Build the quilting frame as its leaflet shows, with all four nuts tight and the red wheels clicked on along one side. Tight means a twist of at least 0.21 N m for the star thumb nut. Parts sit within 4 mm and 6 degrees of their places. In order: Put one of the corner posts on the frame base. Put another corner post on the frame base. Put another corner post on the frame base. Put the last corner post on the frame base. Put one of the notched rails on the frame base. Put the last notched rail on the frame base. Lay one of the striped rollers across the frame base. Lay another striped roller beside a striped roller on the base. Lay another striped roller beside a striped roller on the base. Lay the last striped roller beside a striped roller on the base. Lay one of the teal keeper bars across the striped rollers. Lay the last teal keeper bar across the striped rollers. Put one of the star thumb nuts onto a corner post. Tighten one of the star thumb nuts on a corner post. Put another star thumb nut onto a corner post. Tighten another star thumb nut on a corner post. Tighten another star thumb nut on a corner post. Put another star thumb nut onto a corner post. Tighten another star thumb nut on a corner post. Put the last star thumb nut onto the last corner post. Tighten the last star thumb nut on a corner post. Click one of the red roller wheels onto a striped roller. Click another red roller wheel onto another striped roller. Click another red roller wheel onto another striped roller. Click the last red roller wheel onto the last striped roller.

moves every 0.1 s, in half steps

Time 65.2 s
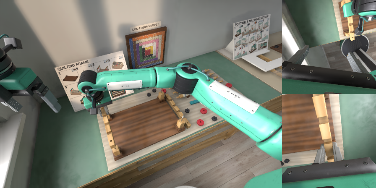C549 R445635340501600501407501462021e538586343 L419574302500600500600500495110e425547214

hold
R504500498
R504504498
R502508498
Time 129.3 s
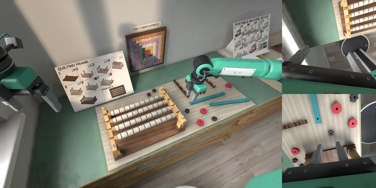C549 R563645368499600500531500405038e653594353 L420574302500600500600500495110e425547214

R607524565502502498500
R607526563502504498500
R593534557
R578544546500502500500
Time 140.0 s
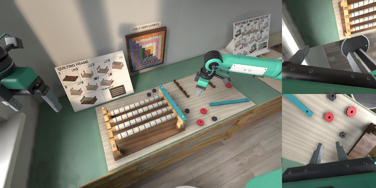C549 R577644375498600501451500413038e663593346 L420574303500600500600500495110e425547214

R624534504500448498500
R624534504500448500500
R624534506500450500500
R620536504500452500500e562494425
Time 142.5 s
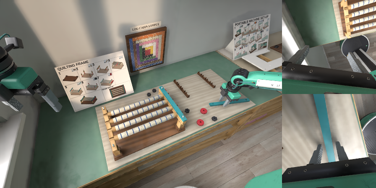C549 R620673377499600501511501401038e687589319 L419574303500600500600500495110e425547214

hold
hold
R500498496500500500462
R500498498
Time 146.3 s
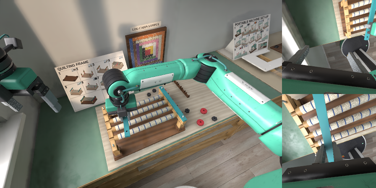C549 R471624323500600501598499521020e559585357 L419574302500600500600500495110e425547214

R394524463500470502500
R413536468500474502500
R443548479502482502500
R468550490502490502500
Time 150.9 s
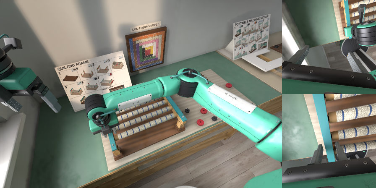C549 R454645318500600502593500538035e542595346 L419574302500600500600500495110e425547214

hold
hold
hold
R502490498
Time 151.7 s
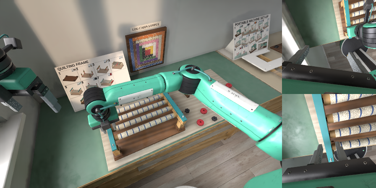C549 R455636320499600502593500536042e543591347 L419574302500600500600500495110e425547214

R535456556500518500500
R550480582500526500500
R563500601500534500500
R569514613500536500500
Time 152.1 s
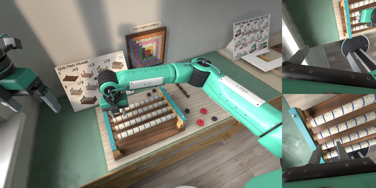C549 R466633338499600502599501516042e555589354 L419574302500600500600500495110e425547214

R569516613500536500500
R569516613500538500500
R569514613500538500500
R569516613500538500500
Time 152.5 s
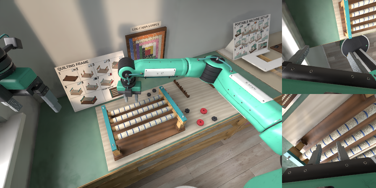C549 R480636362499600501599501488042e571592362 L419574302500600500600500495110e425547214

R567516611500536500500
R567516611500536500500
R567516611500538500500
R565520609502536500500
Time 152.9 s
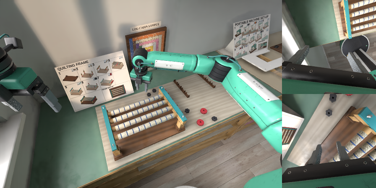C549 R494640386499600501592501462042e584594365 L419574302500600500600500495110e425547214

R561526601502534500500
R548546578502526500500
R533564554500518500500
R519574529500510500500
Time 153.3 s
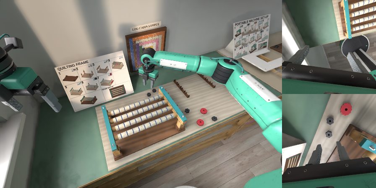C549 R504651402499600501584501446042e590598366 L419574302500600500600500495110e425547214

R508570510
R502550500
R500528496502500500500
hold
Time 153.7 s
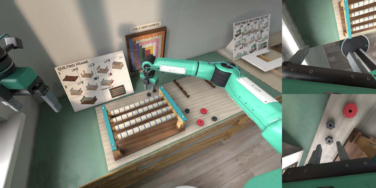C549 R504661402499600501584501446042e590603365 L419574302500600500600500495110e425547214

hold
hold
R500498498
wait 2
R500498496
R498498496
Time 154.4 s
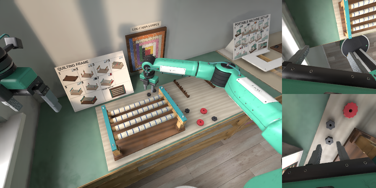C549 R504661402499600502584502446042e590603365 L419574302500600500600500495110e425547214

hold
hold
hold
R502510498
R502526498
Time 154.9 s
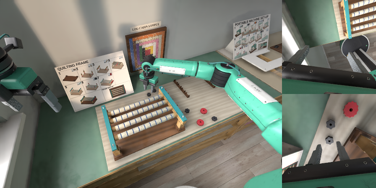C549 R504662402499600502584502446042e590603365 L419574302500600500600500495110e425547214

R502542496500500498500
R502548496
R502538498
R502520500
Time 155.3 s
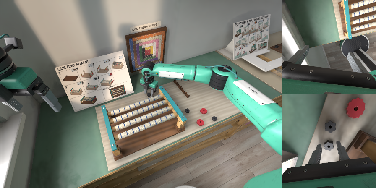C549 R504671402500600502584501446042e589607365 L419574303500600500600500495110e425547214

hold
R500500496
R500498496500500500460
R500498498498500500460
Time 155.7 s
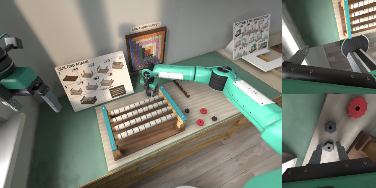C549 R504672402500600502584501446030e589608364 L419574302500600500600500495110e425547214

R500498498500500500470
hold
hold
hold
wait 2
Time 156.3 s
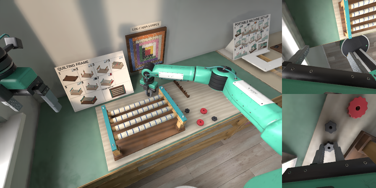C549 R504672402500600501584501446026e589608364 L419574302500600500600500495110e425547214

R502490498
R500480498
R492464492
R483452483
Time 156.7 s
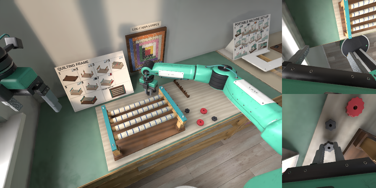C549 R503667401500600501584501446026e589606365 L419574303500600500600500495110e425547214

R461440468
R442436455500502500500
R425438442500504500500
R415442434
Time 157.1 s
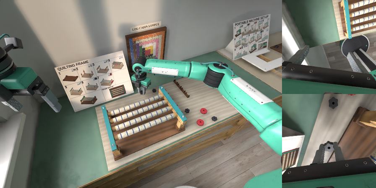C549 R489655391500600501583501444026e580601364 L419574302500600500600500495110e425547214

R411444430500502500500
R411444430500504500500
R411444430
R411444430500504502500
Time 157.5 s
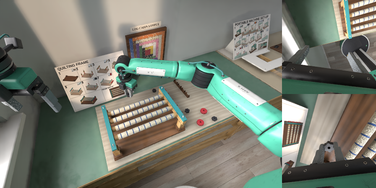C549 R470644377500600501582500442026e563596359 L419574302500600500600500495110e425547214

R411444432
R411444432500504500500
R413446432500504500500
R415450432
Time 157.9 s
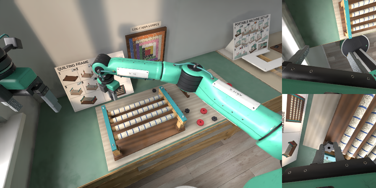C549 R451632363500600501580501440026e545590348 L419574302500600500600500495110e425547214

R429468443502502502500
R444492453
R465518470500502500500
R481530483
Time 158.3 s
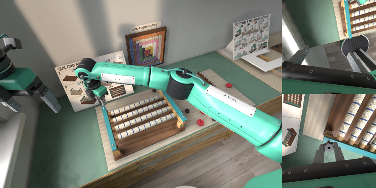C549 R440632355500600501579501439026e532587337 L419574302500600500600500495110e425547214

R494530494
R502520500
R506510500
hold
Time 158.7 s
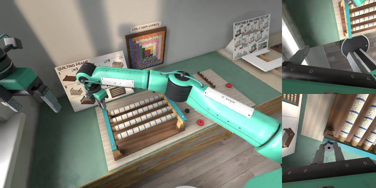C549 R439636354500600501579501439026e531590336 L419574302500600500600500495110e425547214

hold
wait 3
R506496500
hold
hold
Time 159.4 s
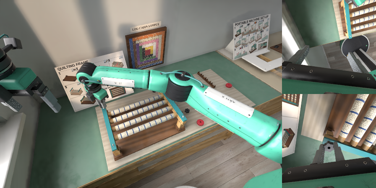C549 R439636355500600501579501439026e531590337 L419574302500600500600500495110e425547214

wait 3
R504500498
R504502498502500500500
R504504498
R504506498
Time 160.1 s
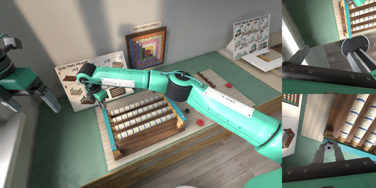C549 R439637354500600502579501439026e531590337 L419574302500600500600500495110e425547214

R504508498
R504508500
R504508500
R504506498
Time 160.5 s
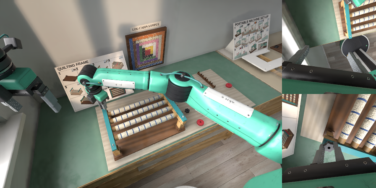C549 R440639355500600502579501439026e531591337 L419574302500600500600500495110e425547214

R504506498
hold
R504498498
hold
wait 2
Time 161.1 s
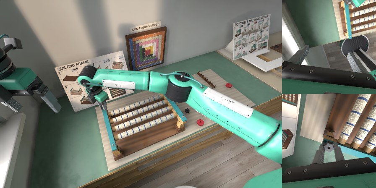C549 R440639354500600502579501439026e531592337 L419574302500600500600500495110e425547214

hold
R504498498500500500512
hold
hold
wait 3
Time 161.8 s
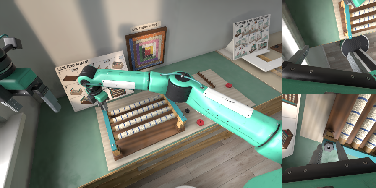C549 R440640354500600502579501439038e531592337 L419574302500600500600500495110e425547214

R504490500 L506506506500490500500
R504478500 L509516516500476500460
R508458502 L517532531500454500460
R514446507500500500504 L522546545500434500460
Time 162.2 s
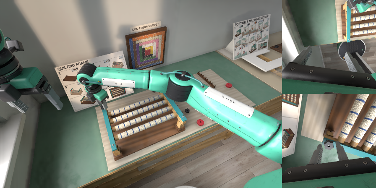C549 R440635355500600502579501439038e531589337 L420577306500600500599500513083e426548216

R533448522 L525558555500420500460e516512551
R552468539 L527564561500410500473e519512555
R577498558500502502500 L529564565502406502500e521516559
R593524569 L529566565502406502500e523522563
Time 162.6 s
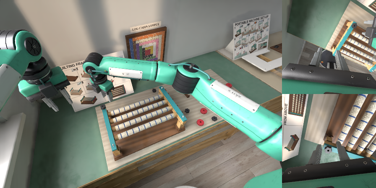C549 R450629362500600503579502439042e541587346 L425591318500600500573500569037e429551227

R602538577498502500500 L529568565502406500500e525526563
R604540577498502500500 L527566563502404500500e529528565
R603540575 L525566561502404500500e533528570
R603540575500504500500 L527566561500404500500e537536568
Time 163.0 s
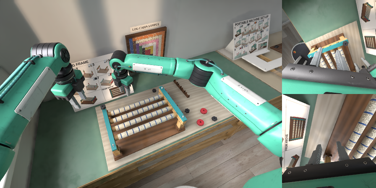C549 R471638378499600502578502438042e562592358 L430605332500600500512500599037e435555239

R601540575 L527566561500406500500e541538570
R601540575 L525568561502406500500e543542570
R601540575500502500500 L523566559502410500500e547544566
R601540575 L522564551502418500500
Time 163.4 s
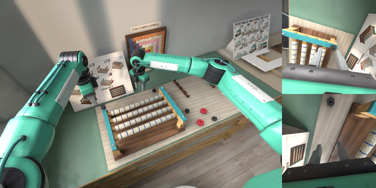C549 R492647394499600502577502436042e581597364 L435620346500600499446501584037e443563253

R597540573500502500500 L518556539502438502500
R589540564 L511550525502458502500
R570540549500502500500 L504534510502476500500
R548538534 L502520500
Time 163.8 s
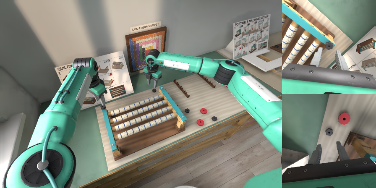C549 R511656409499600501576502435042e595601366 L438631353500600500421500561037e448570259

R525528517 L498508496
R510518504
R502508498
hold
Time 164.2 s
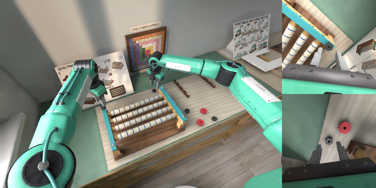C549 R514661411499600501576501435042e596603366 L438632353500600500421500561037e448571259

hold
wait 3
R496496496
R494496494 L500496496
hold
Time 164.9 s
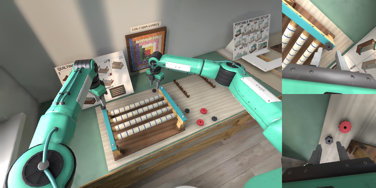C549 R514661411499600501576502435042e596603366 L438632353500600500421500561037e448570259

hold
hold
R502510498500500498500 L500510494
R502526498 L500524492
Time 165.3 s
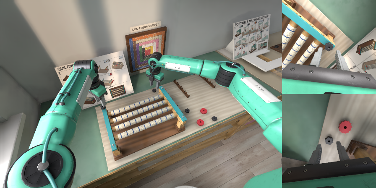C549 R514663411500600501576501435042e596603366 L438633352500600500421500561037e448571259

R500542498 L500540492
R500548498 L500544494498498500500
R502538498 L500534496e511520513
R500520498 L502518496e510510508
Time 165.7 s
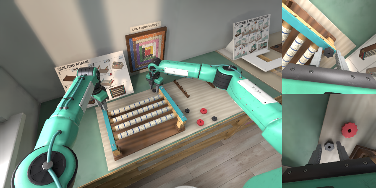C549 R514672411500600501576501435042e595607365 L438641352500600499420500560037e447574260

R500506496
hold
L498498496
R500498498500498500460 L498498498500500500463
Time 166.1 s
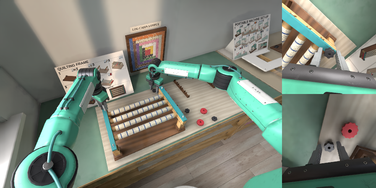C549 R514672411500600501576501435042e594608365 L438642352500600499420500560037e447574260

R500498498500498500460
R500496496500500500463
R500496496
hold
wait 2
